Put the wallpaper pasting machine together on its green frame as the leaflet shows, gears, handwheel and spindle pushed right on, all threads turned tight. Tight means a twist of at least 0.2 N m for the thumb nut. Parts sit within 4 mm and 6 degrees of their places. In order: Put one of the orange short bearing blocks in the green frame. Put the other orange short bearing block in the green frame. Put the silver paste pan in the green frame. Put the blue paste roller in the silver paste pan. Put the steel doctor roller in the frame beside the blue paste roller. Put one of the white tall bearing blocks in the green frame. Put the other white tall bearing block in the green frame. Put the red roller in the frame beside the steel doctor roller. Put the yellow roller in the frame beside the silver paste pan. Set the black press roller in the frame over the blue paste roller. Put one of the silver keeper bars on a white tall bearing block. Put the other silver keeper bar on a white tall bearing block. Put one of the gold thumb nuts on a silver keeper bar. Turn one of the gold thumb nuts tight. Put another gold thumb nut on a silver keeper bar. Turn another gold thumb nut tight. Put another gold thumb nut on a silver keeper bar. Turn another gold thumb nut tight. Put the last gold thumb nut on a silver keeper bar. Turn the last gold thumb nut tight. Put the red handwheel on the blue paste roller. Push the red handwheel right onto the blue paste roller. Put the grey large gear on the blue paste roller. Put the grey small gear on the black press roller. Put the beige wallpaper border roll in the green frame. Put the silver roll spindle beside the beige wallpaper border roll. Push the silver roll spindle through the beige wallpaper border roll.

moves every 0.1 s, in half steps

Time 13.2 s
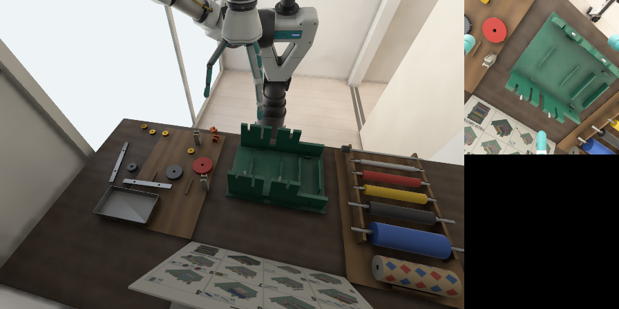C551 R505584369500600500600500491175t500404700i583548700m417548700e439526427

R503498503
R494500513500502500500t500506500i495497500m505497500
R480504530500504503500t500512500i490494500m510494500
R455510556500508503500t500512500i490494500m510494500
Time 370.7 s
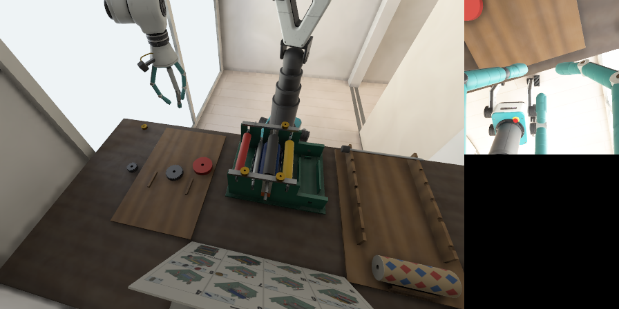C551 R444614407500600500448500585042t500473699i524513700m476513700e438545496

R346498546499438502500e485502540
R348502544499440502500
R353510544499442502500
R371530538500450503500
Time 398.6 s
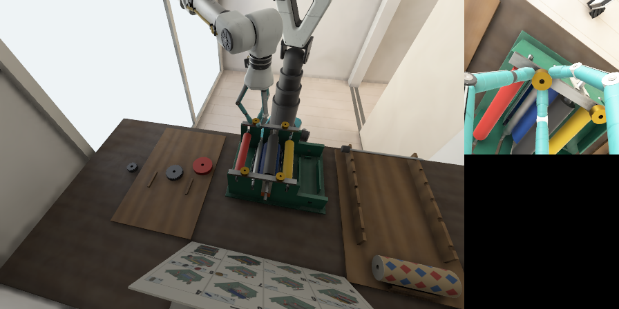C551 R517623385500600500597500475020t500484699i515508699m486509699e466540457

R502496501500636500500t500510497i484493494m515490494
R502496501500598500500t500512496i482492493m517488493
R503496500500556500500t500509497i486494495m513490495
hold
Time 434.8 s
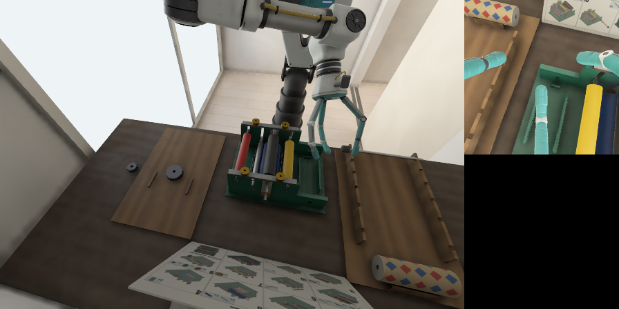C551 R564612340504571430412536531070t500444699i548528700m490506693e477531385

hold
R492498494507510498500t500505500i496497500m471517506
R480498483515522494500t500511500i491495500
R463500469529540490500t500504500i495497500m484510503
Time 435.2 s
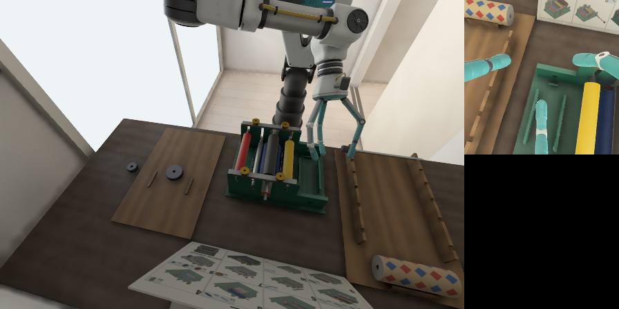C551 R562612338501574433415535538080t500452699i542524700m464521699e477532385

R449502455540554487500t500501500i499500500m494504501
R437502444550566482500t500501500i499499500m498501500
R429502438554572480500t500510499i489494499m507496499
R422504434556576479500t500517498i480488497m518489497
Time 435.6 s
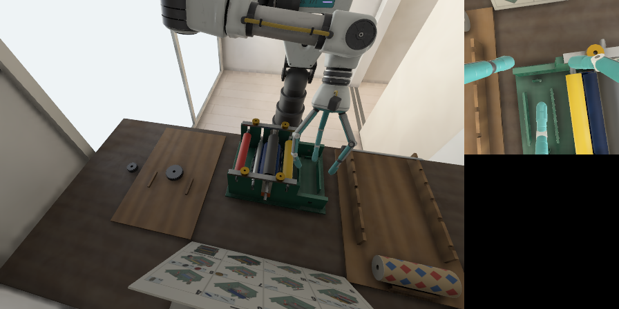C551 R550614331488590458439527574068t500458699i535520699m467519699e475535385

R419504435558578478500t500501500i499499500m499501500
R418506433558578478500t500493501i508505501m489506501
R416506432556578479500
R415508434556578479500
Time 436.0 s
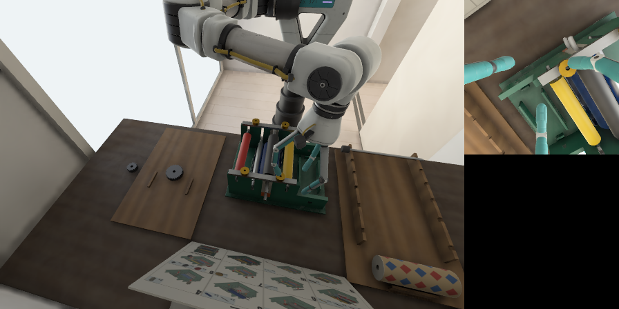C551 R536616322489599495479503598077t500455699i538523699m461522699e476542383

R415512434555576481500
R418524439550570482500i501500500
R427540450541560485500
R451564472527540489500
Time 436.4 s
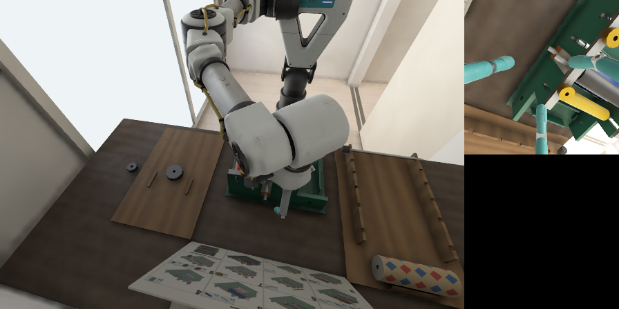C551 R525621314504597525516474595078t500455699i539523699m461522699e484550379

R474588497514522496500
R494602516
R503604524
R505590522
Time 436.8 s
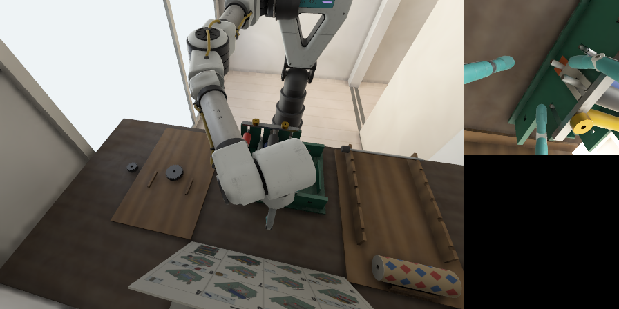C551 R523637316506596529521470593078t500455699i539523699m461522699e486559378

R504570517
R504542511
R505520507
hold
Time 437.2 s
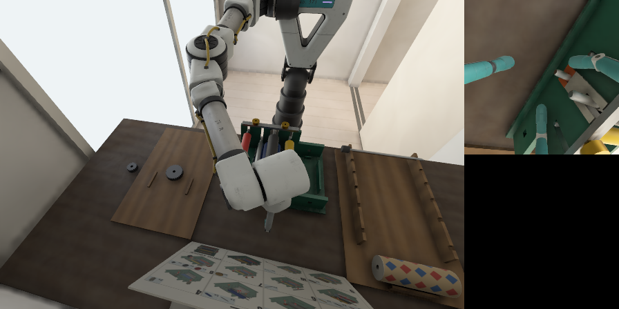C551 R523644318506596529521471593078t500455699i539523699m461522699e484564379

hold
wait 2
R504496508
R504496517
R506496524
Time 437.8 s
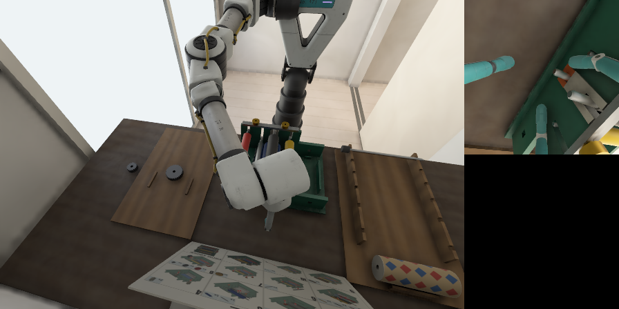C551 R523644319506596528521471593078t500455699i539523699m461522699e483564380

R507498526
R510498529
R510498535
R514500543
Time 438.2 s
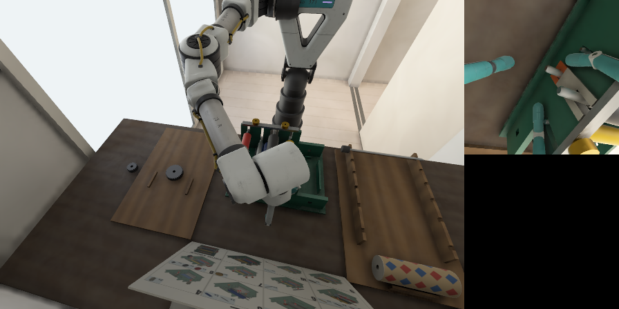C551 R524644321506596528522471593075t500455699i539518699m461517699e479564381

R514502551i500508501m500508501
R516504558i503510501m498510501
R518506565i504515501m498516502
R520508572i504522501m497522502
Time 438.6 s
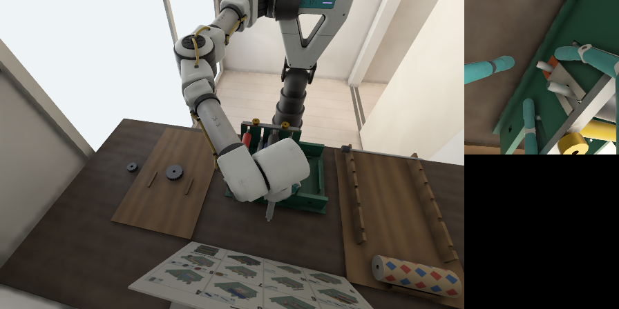C551 R525643325507595531521469593071t500455699i540500698m461500698e477564382

R521510578i504529501m496529502
R523510582i503534501m495535502
R521508580i503536501m494538502
R522506579i504538501m494541502
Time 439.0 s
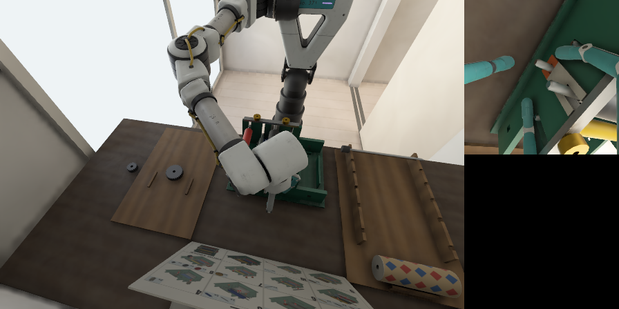C551 R526643330508594532521467592071t500455699i541502698m461499698e472564385

R522504579i505539500m493543501
R524504577i506540500m494545500e462498523
R521504575i506542499m494546499
R518502565i506545499m494548498
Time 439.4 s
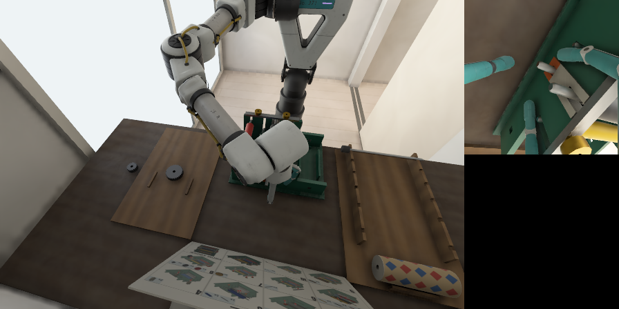C551 R527644337508595531522468592073t500455699i540506699m457505699e468564387

R516502555i507547498m495549497
Ri508547497m496547496
Ri507539496m498537496
Ri503528496m499527496
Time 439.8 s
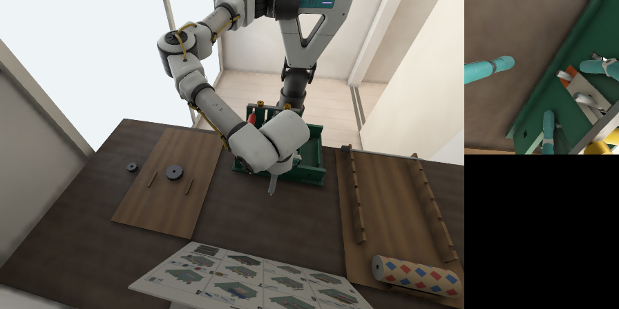C551 R529644343506596528522471593095t500455699i542540698m457540698e465564389

Ri501520497m502520497
R507498514i500515498m503516498
Ri499511499m504512499
Ri497508500m505509500
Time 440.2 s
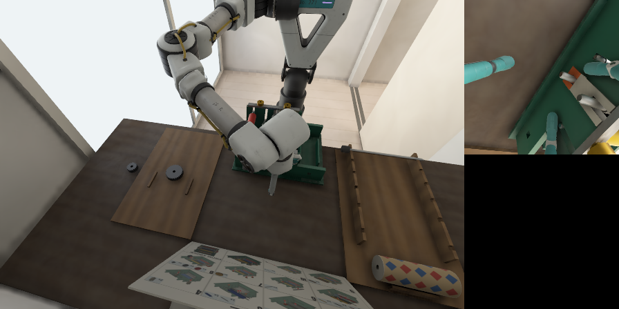C551 R529644342506596527522472593098t500455699i542543698m458542698e465564389

Ri496505501m506506501
Ri495503501m507503501
Ri494501501m506501500
Ri495499501m505500500
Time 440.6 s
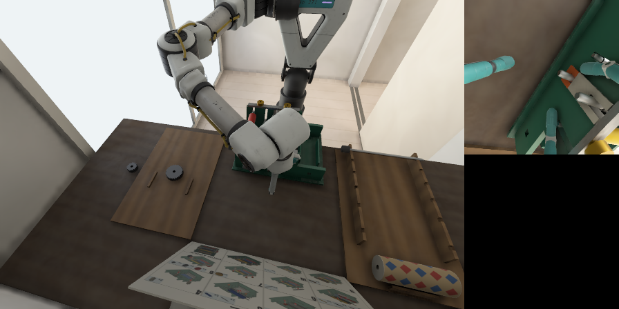C551 R529644343506596528522471593090t500455699i539539699m463539699e465564389

Ri496497500m504499500
Ri497496500m502498500
R503500503i498495500m501497500
R501500496i499494500m500496500
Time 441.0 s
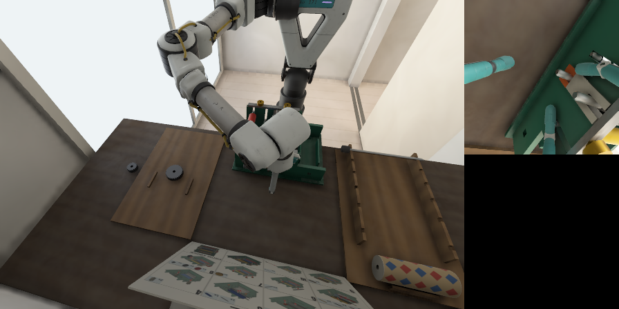C551 R529644344506596528521471593083t500455699i535534700m466534699e465564389

R499500486i503490500m499495500
R497498479i504491500m495490500
R495488475
R495470475m497495500
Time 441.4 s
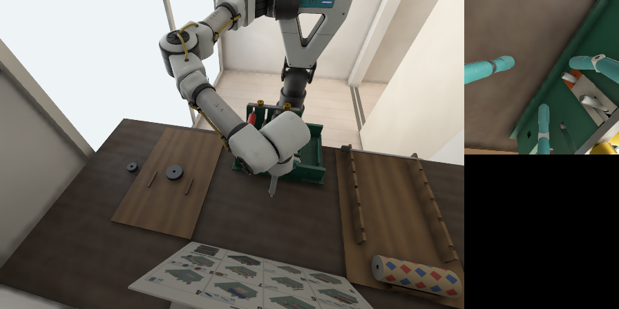C551 R528644341506596529521471593078t500455699i539523700m462524700e467564388

R497446476
R497418479
R498396480
R499382486
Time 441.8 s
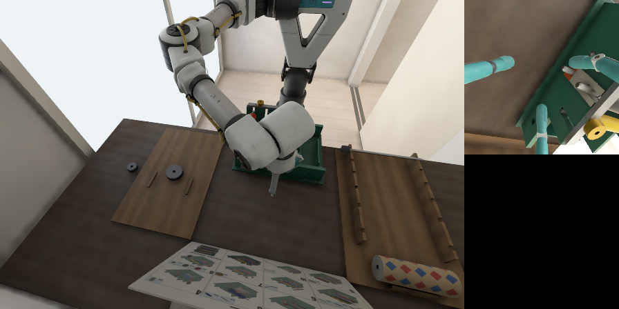C551 R527633337506596528521471593078t500455699i539523700m461523700e468559387

R501380493
R503382500
R503392505
R503412505
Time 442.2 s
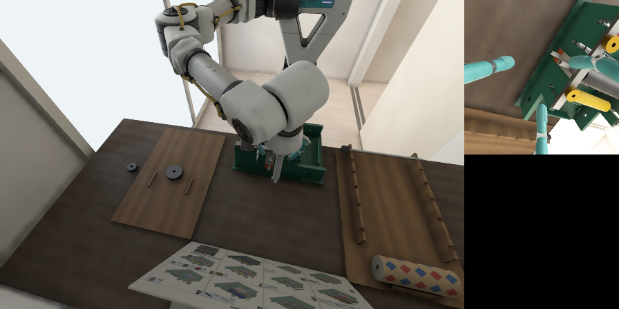C551 R527615336506596528521471593078t500455699i539523700m461523700e468550387

R503436505
hold
hold
R503494503
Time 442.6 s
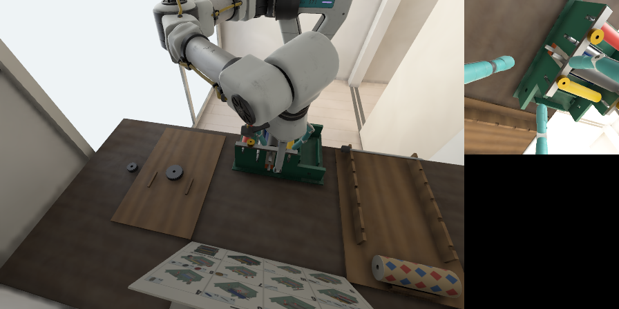C551 R527607337506596528521471593078t500455699i539523700m461523700e469546387

hold
hold
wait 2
B494500500
B482500500
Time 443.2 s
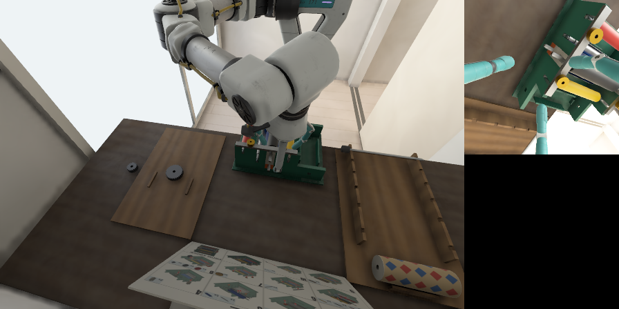C551 R528607338506596529521471593078t500455699i539523700m461523700e469546387

B468500500
B456499500
B446499500
B439499500
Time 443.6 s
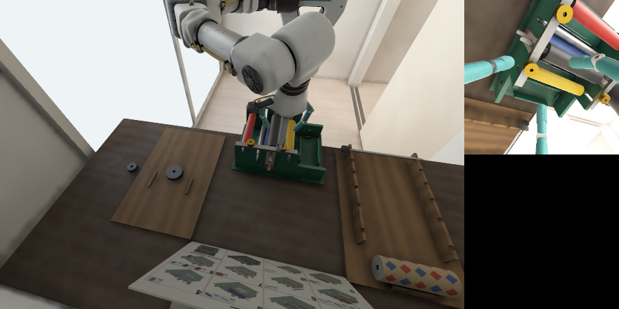C551 R531607354506596528521471593078t500455699i539523700m461523700e473546404

B436500500
B437500501
B441499500
B448499500
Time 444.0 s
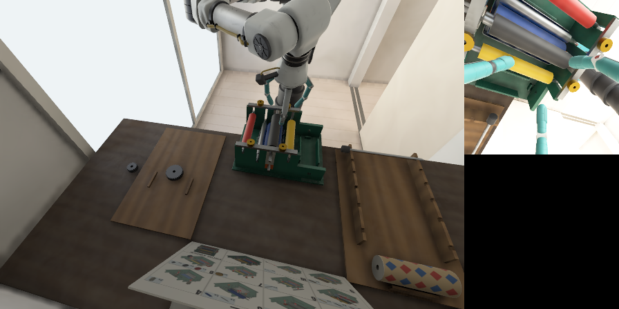C551 R537607380506596528521471593078t500455699i539523700m461523700e479546430

B458500500
B470500500
B484500500
hold
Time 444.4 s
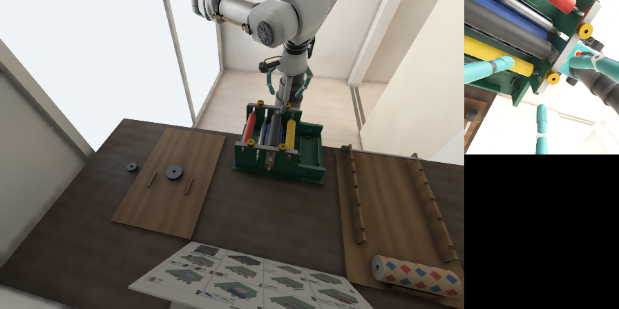C551 R540607393506596528521471593078t500455699i539523700m461523700e482546443

hold
hold
hold
hold
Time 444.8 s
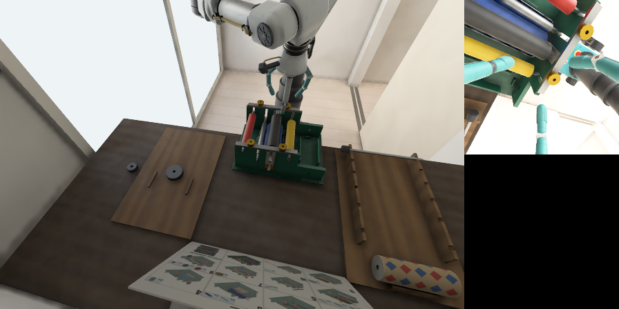C551 R540607393506596528521471593078t500455699i539523700m461523700e482546443

hold
R503498503499498502500i500499500
R507500514496490505500t500506500i495496500m505497500e496488505
R509504526491476511500t500512500i490494500m510494500e499468504
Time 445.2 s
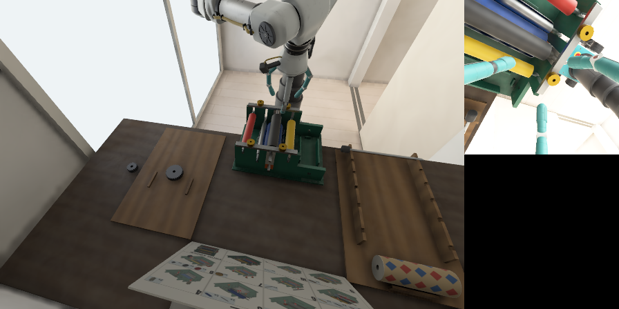C551 R540607394504596527519472594071t500458699i536521700m464521700e482546443

R515510547485458518500t500512500i489494500m510494500e496460507
R518516565480442527500t500512500i489494500m510494500
R522522579476430532500t500511500i490494500m510494500
R523524587473420535500t500511497i485492496m514491496
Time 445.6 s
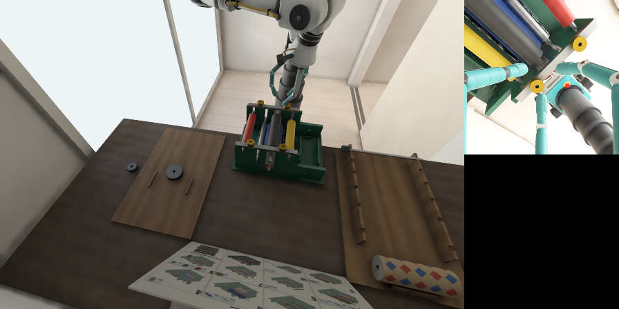C551 R541610403483598514491484598038t500475699i522513700m477513700e481539444

R522526592471416538500t500501500i498499500m501499500
R522526595471416538500t500501500i497498499m503499500
R521528596471416538500t500515496i481489493m519489494
R517532595472418537500t500500501i502501501m500500501
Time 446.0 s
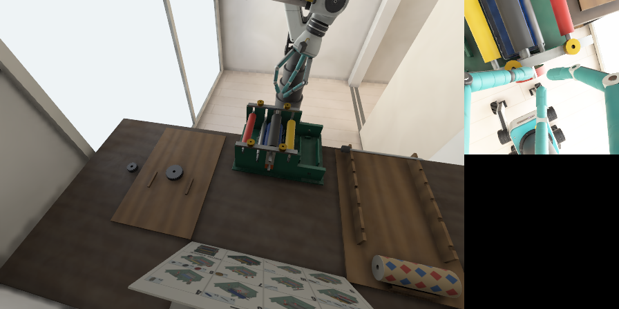C551 R543615415463591484448494585008t500486696i507504695m492505695e484533444

R516546587476426532500t500495502e543472484
R512566578481440526500m488507504e561472478
R509596560487462518500e564504467
R506618542492480509500e558542465
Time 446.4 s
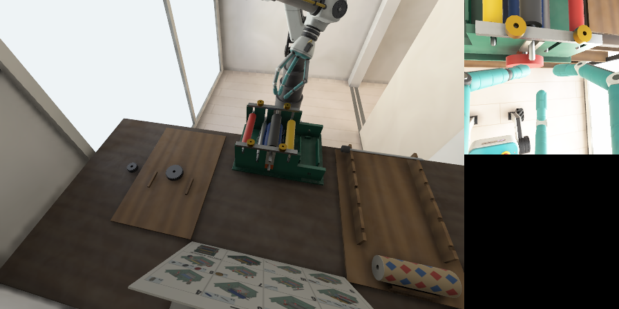C551 R545626426459582461425493566034t500477699i520512700m480511700e494529440

R501624517497492503500
R498614496
R496590483
R495568481
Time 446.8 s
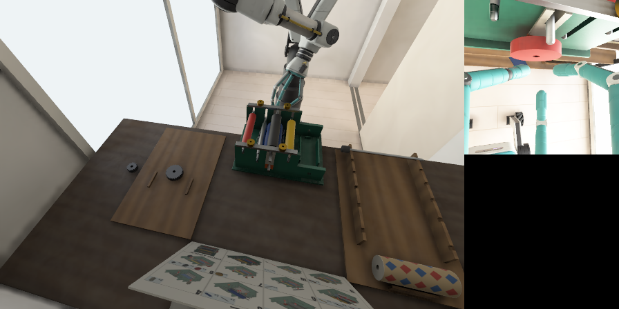C551 R544644425459582460424493564034t500477699i520512700m480511700e499540435

R497540485
hold
hold
hold
hold
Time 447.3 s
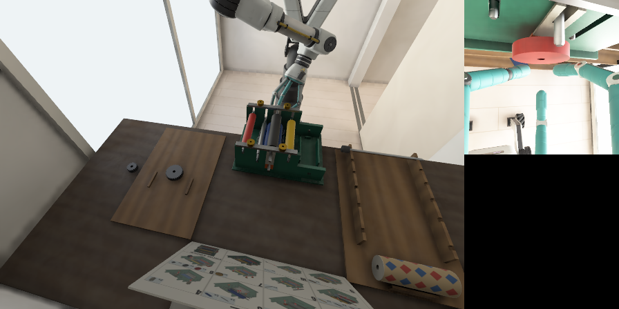C551 R544648423459582460424493564034t500477699i520512700m480511700e498544435

hold
R501498496
R501498493
R499498492
R499498492
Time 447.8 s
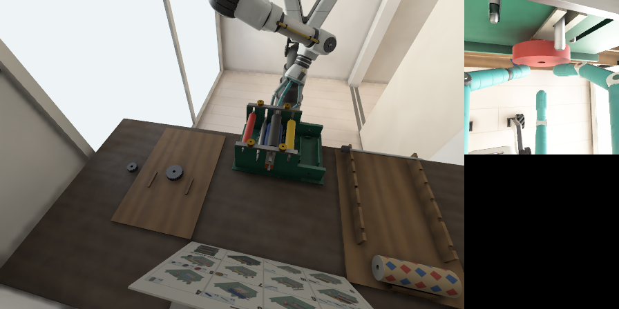C551 R543648422459582460423493564034t500477699i520512700m480511700e498543435

R499498492
R501498490
R501498490
R501498490
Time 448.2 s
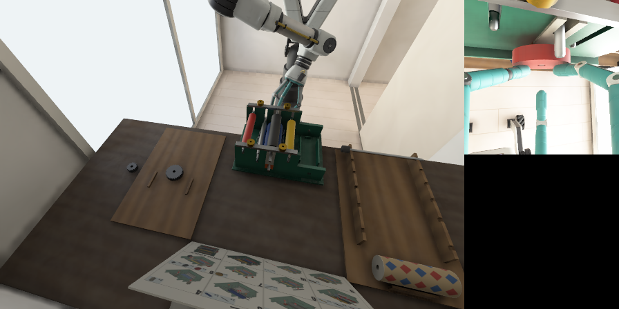C551 R543648421459582460424493564034t500477699i520512700m480511700e498543435

R499496492
R499498492
R499498492
R501498493
